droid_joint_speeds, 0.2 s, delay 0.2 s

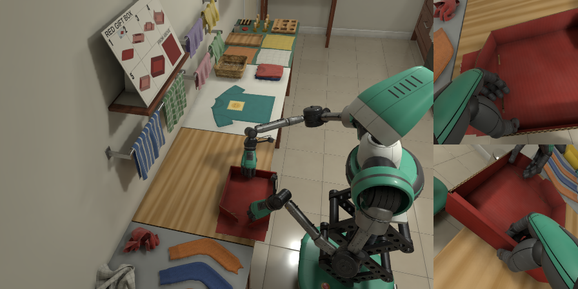R joints 66 30 -65 67 93 -75 -69, 544 -105 22, 0 -8 -100, -12 99 -8, 3, tips 17 41 123, 21 59 125, 4 58 124, -12 57 121, -27 59 108. L joints 14 24 -20 120 19 -85 53, 462 127 37, -7 -36 -93, -95 -25 17, 47, tips 15 -16 124, 21 -78 125, 4 -78 125, -12 -79 122, -27 -81 110. Torso joints 256. Base. Camera 359 1027 1303, 23 -70 -68, -96 -26 -6

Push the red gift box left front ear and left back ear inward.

[0.00, 0.00, 0.00, 0.00, 0.00, 0.00, 0.00, 1.00, 0.000, 0.000, 0.000, 0.000, 0.000, 0.000, 0.000, 0.000, 0.000, 0.000, 0.000, 0.000, 0.000, 0.000, 0.000, 0.23, -0.02, -0.08, 0.02, -0.03, -0.22, -0.04, 0.25, 0.000, 0.062, 0.000, 0.000, -0.055, 0.000, 0.000, -0.055, 0.000, 0.000, -0.057, 0.000, 0.000, -0.048, -0.010, 0.000, 0.000, 0.000, 0.00]
